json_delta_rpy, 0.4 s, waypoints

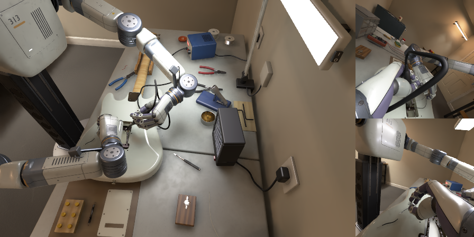R 403 -159 108, -62 30 -72, -18 85 50, 8, tips 16 33 124, 25 57 126, 7 56 125, -10 43 55, -22 42 51. L 526 -112 167, -91 -35 -24, -36 93 -2, 0, tips 14 -49 121, 21 -50 124, 4 -49 123, -13 -59 120, -28 -47 108. Base. Camera 806 -482 716, -19 58 -79, 95 31 0

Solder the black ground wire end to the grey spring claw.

{"right": {"position": {"x": -2.4, "y": -1.3, "z": 1.7}, "rotation": {"roll": 0.0, "pitch": 0.0, "yaw": -0.1}, "grip": 0.00, "thumb": {"thumb_x": 0.2, "thumb_y": 12.1, "thumb_z": -3.9}, "index": {"index_x": -1.7, "index_y": -6.7, "index_z": -2.3}, "middle": {"middle_x": -0.8, "middle_y": -6.5, "middle_z": -2.7}, "ring": {"ring_x": -0.2, "ring_y": -0.2, "ring_z": 0.2}, "little": {"little_x": 0.5, "little_y": -0.4, "little_z": 0.4}}, "left": {"position": {"x": -0.5, "y": -0.2, "z": -0.5}, "thumb": {"thumb_x": 12.1, "thumb_y": -31.7, "thumb_z": -20.9}, "index": {"index_x": -2.2, "index_y": 25.1, "index_z": -15.2}, "middle": {"middle_x": 0.5, "middle_y": 7.9, "middle_z": -5.1}, "ring": {"ring_x": 1.7, "ring_y": 8.0, "ring_z": -3.2}, "little": {"little_x": 1.1, "little_y": 0.0, "little_z": 0.0}}, "base": {"forward": 0.0, "left": -0.1, "turn_left": 0.0}}
